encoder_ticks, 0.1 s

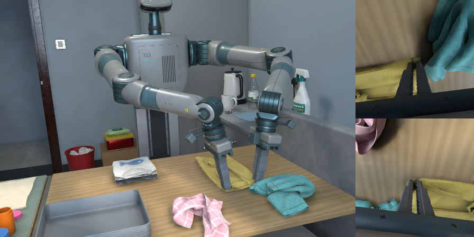R joints 77 -4 -89 44 88 -74 -46, 733 97 17, -1 19 -98, -100 -5 0, 9. L joints 86 31 -106 70 101 -65 -50, 727 210 17, 1 -17 -99, 100 5 0, 8. Torso joints 684. Base. Camera 1679 -245 478, -95 20 -23, 21 98 -5
2928,2007,1034,2550,3045,1204,1524,9,3022,2398,842,2845,3192,1310,1474,8,684,0,0,2048

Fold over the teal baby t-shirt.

2926,2010,1033,2558,3043,1205,1529,8,3020,2400,841,2850,3190,1314,1477,6,683,0,0,2048
